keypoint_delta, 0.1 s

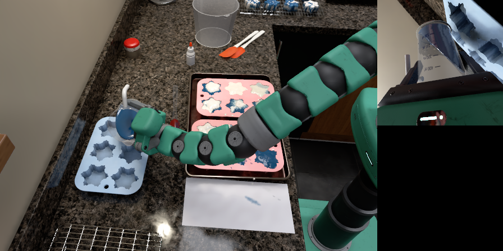R -168 634 568, -77 20 60, -14 87 -47, 92. Camera 1656, 0 76 65, 100 0 0

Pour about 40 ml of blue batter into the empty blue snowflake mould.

R500504496500490491501480516
